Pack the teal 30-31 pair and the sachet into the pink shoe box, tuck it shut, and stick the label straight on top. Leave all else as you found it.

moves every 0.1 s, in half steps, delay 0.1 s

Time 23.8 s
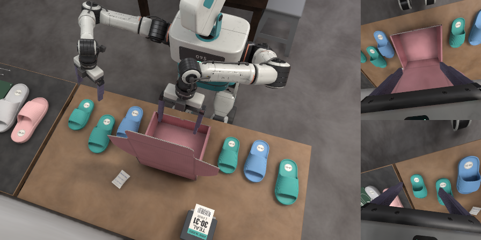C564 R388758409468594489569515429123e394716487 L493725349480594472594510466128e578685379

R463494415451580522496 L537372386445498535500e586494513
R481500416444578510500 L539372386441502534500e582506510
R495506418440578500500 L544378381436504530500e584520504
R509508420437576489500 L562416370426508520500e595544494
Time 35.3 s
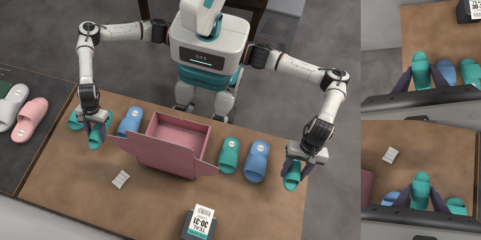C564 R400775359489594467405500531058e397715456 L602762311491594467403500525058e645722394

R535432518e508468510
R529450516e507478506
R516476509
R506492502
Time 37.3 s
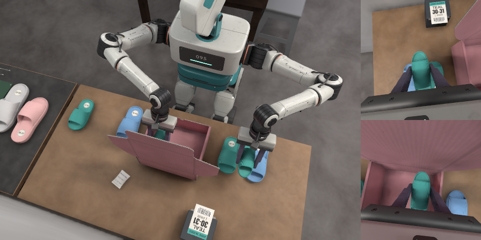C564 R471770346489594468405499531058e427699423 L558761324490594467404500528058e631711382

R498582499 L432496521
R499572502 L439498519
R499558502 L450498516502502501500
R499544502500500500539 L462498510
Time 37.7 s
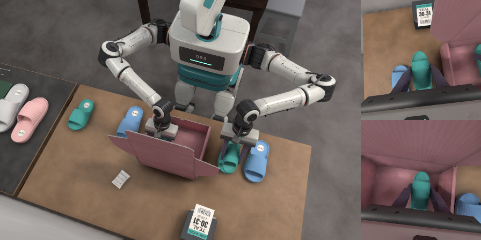C564 R471787346489594468405500531058e427706419 L544760329490594467404500529058e621706377

R500524500 L480500505
L493500502
hold
hold
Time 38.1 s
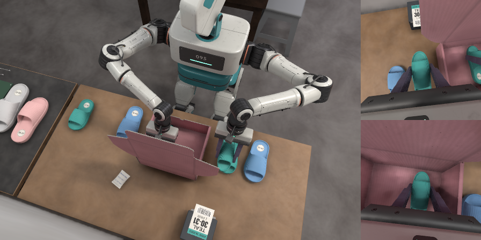C564 R471792345489594468405500531066e427709418 L540760330490594468405500530058e618705376

hold
hold
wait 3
R500468500
R500434500 L496500501
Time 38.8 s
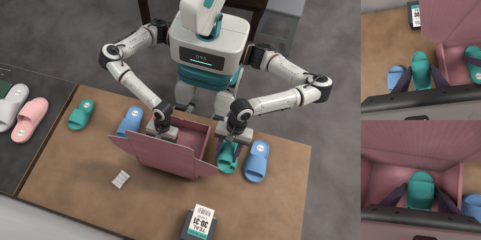C564 R471791345489594468405500531097e427709418 L540760330490594468405500530058e618705376

R500410500e503458519 L466498512
R498402501500498500500e504456522 L430500523
R486398505500496500500e497460528 L400500531
R472406511498494499500 L385500535
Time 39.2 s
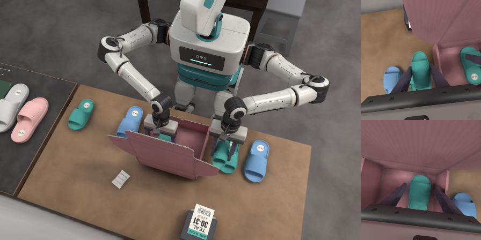C564 R471774345489594467405500530097e427701422 L532760332490594468405500530058e612703374

R442436524494486498500 L379502536
R413468537492476498500 L383510528e392484492
R396490540492472498500 L403532507
R395498538492470500500 L433556488
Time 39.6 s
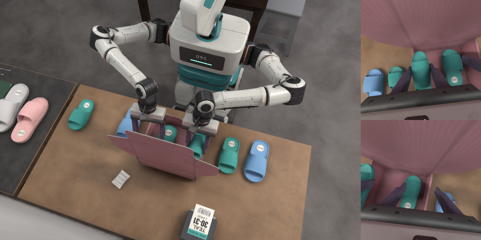C564 R459759350494593463402501519097e416699434 L507761339490594468404500530058e588698370

R396508526492466500500 L467578485
R396516509490460499500e442554576 L489588493
R406530481490454497500e463552544 L500586500
R420542452488450499500 L502576501
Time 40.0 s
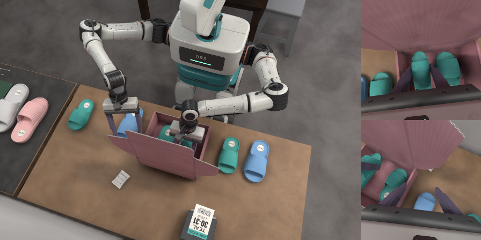C564 R436760356506590456400503493097e400710453 L498777337490594468405500530058e579704367

R439550426488448499500 L502562499500500500500
R455550411488450499503 L500546500500500500540
R476546404488454499500 L500524500
R492540405487460501505
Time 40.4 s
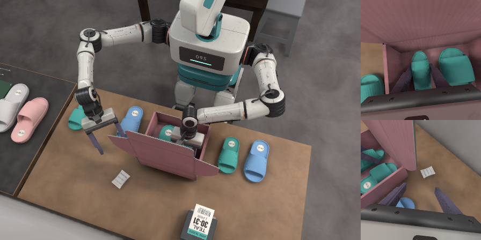C564 R422770342525585455410503457097e399720447 L498791337490594468405500530058e578710365

R503530418489468501500
R509522436494478500500
R508512461496488501500 L502500501
hold
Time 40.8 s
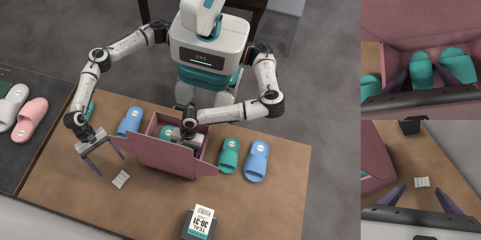C564 R421777325537582457423501436102e410728427 L498791337490594468405500530098e578711364

hold
hold
R500500500500500500500
hold
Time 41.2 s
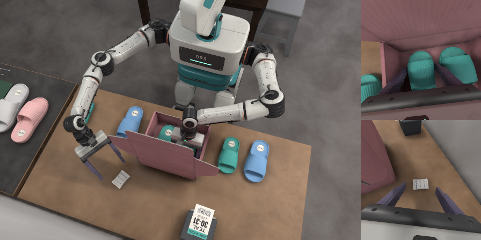C564 R421778323537582457424500435102e412728426 L498792337490594468405500530098e578711364

hold
R512524487 L500462500
R522548473 L500424500
R527558470 L498400499
R524552471 L500394500e503452519
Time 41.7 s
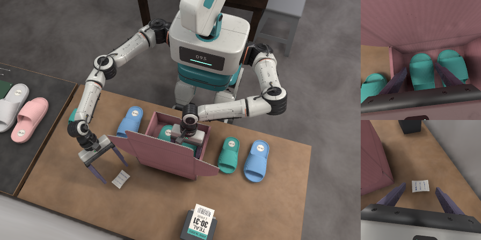C564 R425785319538582457425500434102e414731423 L498781337490594468405500530098e579707366

R519544476500500500500 L500402500
R515532483500500500460 L500422500
R506516491500500500460 L500456500
R501504496500500500460
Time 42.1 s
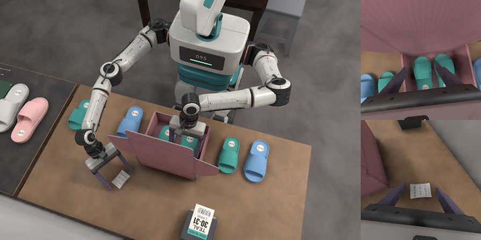C564 R428793315538582457425500434102e420736417 L498762337490594468405500530098e579699369

hold
R500502500500500500468
hold
hold
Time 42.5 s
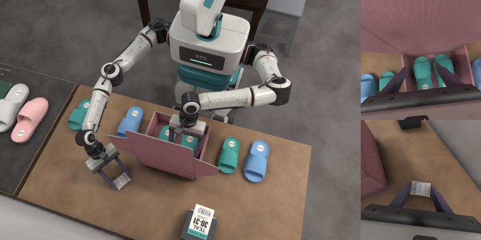C564 R429793314538582457425500434066e421736417 L498761337490594468405500530098e579698370

hold
hold
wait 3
R494480507
R488458515
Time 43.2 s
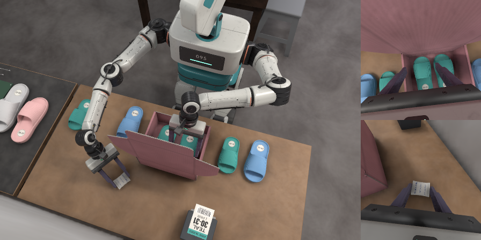C564 R428793314538582457425500434062e421736417 L498761337490594468405500530098e579698370

R481440524
R476440529
R474448528
R479458525
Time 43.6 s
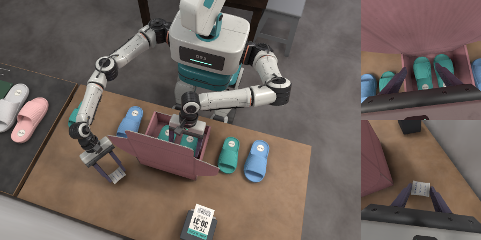C564 R424782319537582457424500434062e415731422 L498761337490594468405500530098e579698370

R490476516
R497492505
R500500500
hold
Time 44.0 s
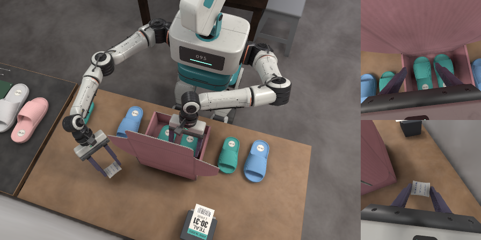C564 R421777323538582457425500434062e412728425 L498761337490594468405500530098e579698370

R501498504 L502498501500502500496
R503490528502510501500 L509494496499508496500
R506478553502520501500e443474574 L519488491500516494489
R515470574506528500500e444462593 L530480487500524492500
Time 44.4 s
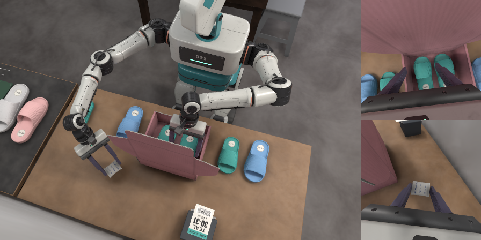C564 R422776325536582456423500436062e409727428 L499761337490594468405501532097e580698370

R527468586511534499500 L539478486501528490491
R542466590513540499500 L546472481502534486500
R552462593516546500500 L556464476503544482488
R568464585519548499500 L570458469503552480500
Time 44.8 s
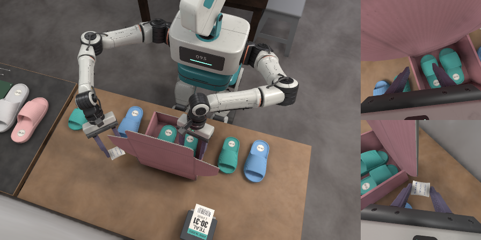C564 R427769342524585453409503458062e399719448 L507756334491595470415508552078e586698370

R585470568516548500500 L578456465502558478489
R601478548514542502500 L578452463500562475500
R610484532512536503500e546438452 L576450463503564474492
R614488516510532503500e562434438 L569450459503564474500
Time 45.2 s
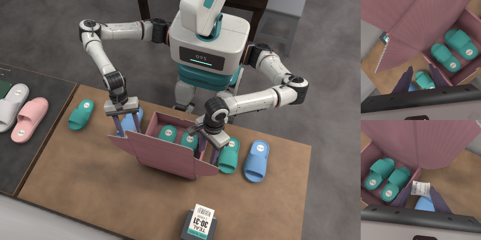C564 R444762357508590457400505492062e401708451 L523746327495597475446518582055e594698371

R616492506508530502500 L559452456502564476497
R615494502506528502500 L545454454502560478500
R616496500503526503500 L528456451500554477500
R603512501503524503500 L508462455499546479500
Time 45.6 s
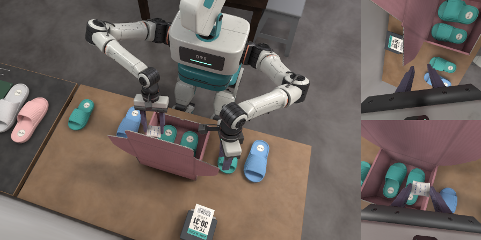C564 R469760360496592461401502516062e417695437 L536735317501598479492521597044e593697371

R586536503502518501500 L497470458500538484500
R561562504502512501500e555500459 L493478465501530488500
R534576505 L495482474498522491500
R517578507 L498488485498512493500
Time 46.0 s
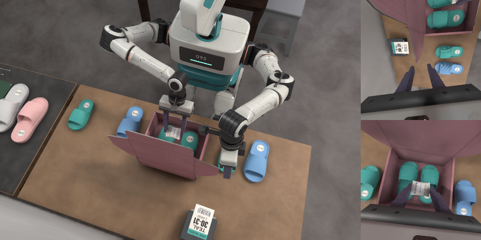C564 R488767360488593464405500530062e434691424 L536728308506598479523519595044e579695372

R509572506
R505560503
R503546503500500500519
R501528502
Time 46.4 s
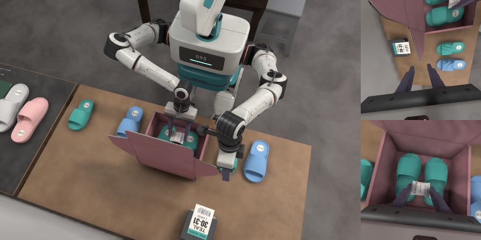C564 R491783361488593464405500530062e436696419 L536727306508597478529519594044e575694372

R499512502
hold
hold
hold
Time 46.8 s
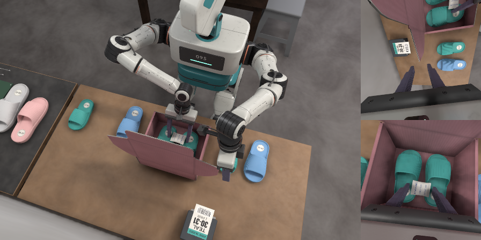C564 R491787362488593464405500530081e436698418 L536727306508597477529519594044e575694372

hold
hold
R500466500
R500430500
R498406499500498500500e494462531
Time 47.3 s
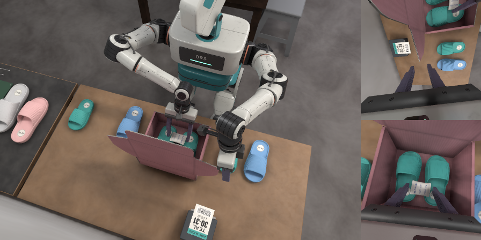C564 R491782362488593464405500530081e436697419 L536727306508597478529519594044e575694372

R490400499502494501495e493462533
R467406499505484505500
R440420498510470511488
R412438497513456514500
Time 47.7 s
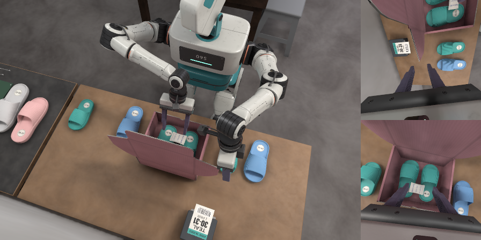C564 R486761362489593465402497521075e433690426 L536727306508597477529519594044e575694372

R395450499514448516492
R388456499516444517500
R389456497518442519493
R389456495518440519500
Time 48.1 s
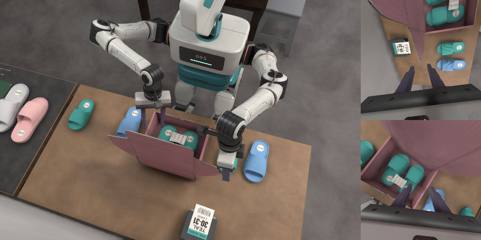C564 R463750361491596472403485482053e421693434 L536727306508597477529519594044e575694372

R392456494516442519494
R393456488515442521500
R399454481515442521496
R411454468515442521500
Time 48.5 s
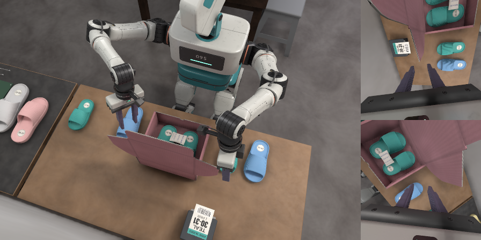C564 R440740359488597479423478440043e415696438 L536727306508597477529519594044e575694372

R423454454515442521500
R443458441514448518500
R461462436510454515500
R476472444507464514500
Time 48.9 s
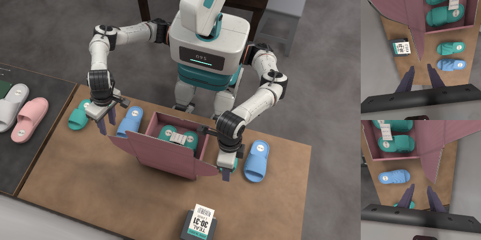C564 R425730349484598484455479413043e423695430 L536727306508597477529519594044e575694372

R484480458503476511500
R494488476500488506500
R499496489499496504500
hold
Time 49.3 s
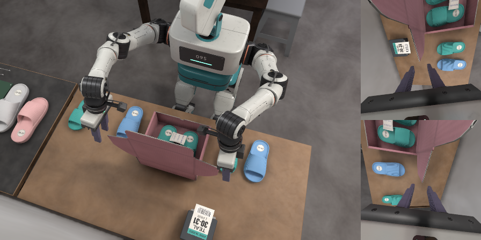C564 R422727342481597485470480407043e436695420 L536727306508597477529519594044e575694372

hold
R525508492502500501500 L475508508
R547514486 L450514516
R555518482502500501500 L441518517500502500500
